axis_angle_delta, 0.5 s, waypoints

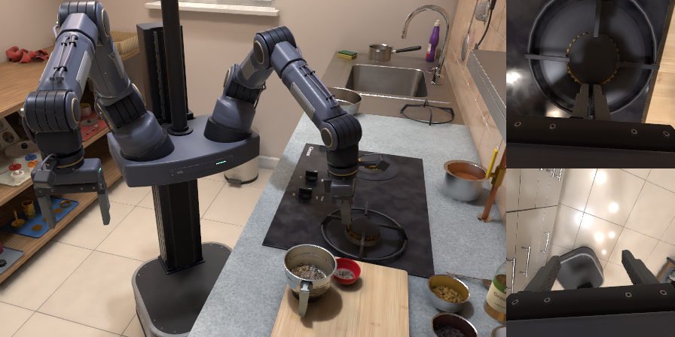R 534 -399 161, 0 0 -100, -35 -93 0, 90. L 655 175 49, 12 12 -99, 71 -71 0, 6. Base. Camera 1273 -422 652, -76 42 -49, 48 88 1

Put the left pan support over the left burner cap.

right position: 0.0 0.0 0.0
left position: 0.0 0.0 0.0; rotation: 0.79 0.57 -0.23 0.1; gripper: 2.6
base: 0.0 0.0 0.0
